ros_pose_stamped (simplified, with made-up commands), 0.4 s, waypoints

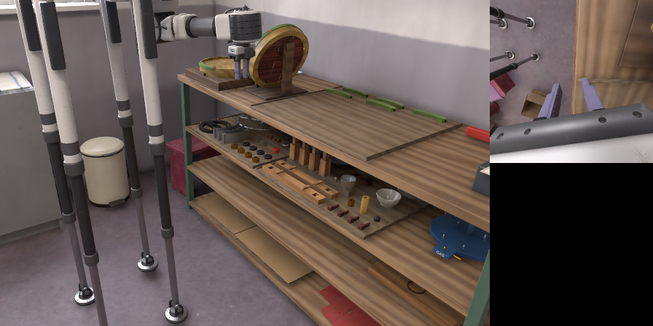R 557 -40 948, 0 0 -100, 97 24 0, 35. Base. Camera -396 -1376 1365, 53 72 -44, 81 -58 2
pose: {position: {x: 0.5568, y: -0.0400, z: 0.9478}, orientation: {x: -0.616, y: -0.788, z: 0.001, w: 0.001}}
gripper: {position: 0.0355}
base: {forward: 0.0000, left: 0.0000, turn_left: 0.000}

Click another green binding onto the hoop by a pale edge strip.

pose: {position: {x: 0.5569, y: -0.0400, z: 0.9476}, orientation: {x: -0.616, y: -0.787, z: 0.001, w: 0.001}}
base: {forward: 0.0066, left: -0.0057, turn_left: -0.007}
